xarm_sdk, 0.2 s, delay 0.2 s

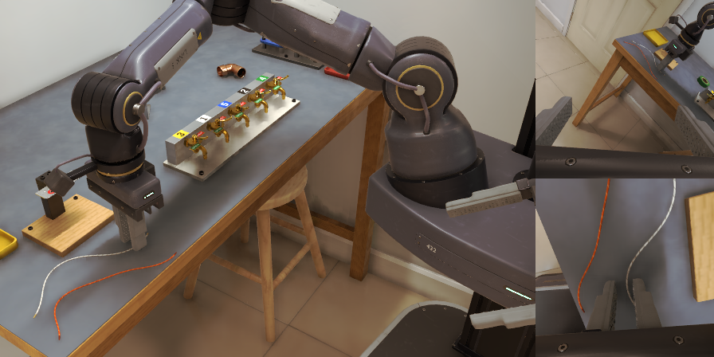R 493 -399 804, 0 0 -100, 1 -100 0, 17. L 384 47 962, 49 -76 -42, -64 -64 41, 110. Camera 847 187 1384, -60 -54 -59, -67 74 0
right.set_servo_cartesian([493.5, -399.0, 804.1, 179.8, 0.1, 0.4])
right.set_gripper_position(132)
left.set_servo_cartesian([383.8, 46.7, 962.4, 135.2, -53.9, -6.3])
left.set_gripper_position(850)

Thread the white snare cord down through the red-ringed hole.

right.set_servo_cartesian([490.3, -401.8, 797.7, 179.9, -0.2, 2.8])
right.set_gripper_position(93)
left.set_servo_cartesian([383.7, 46.8, 962.4, 135.2, -54.0, -6.3])
